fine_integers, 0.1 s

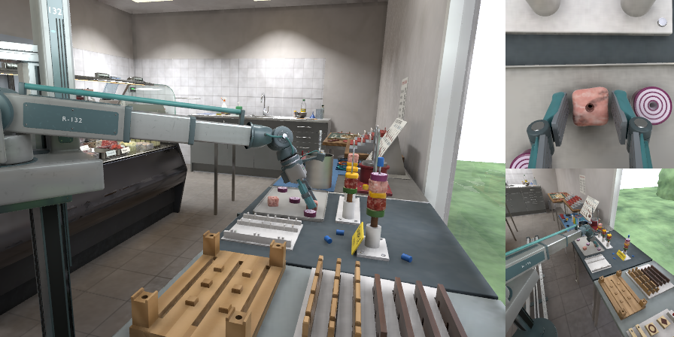R 481 742 850, 42 27 -87, 55 -84 0, 43. Base. Camera 1110 -117 1167, -71 67 -20, 68 73 3
48144,74217,84957,-27774,-8283,-7448,4258,0,0,0

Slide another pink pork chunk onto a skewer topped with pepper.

48189,74189,84990,-27785,-8282,-7445,2866,-2,-3,-1
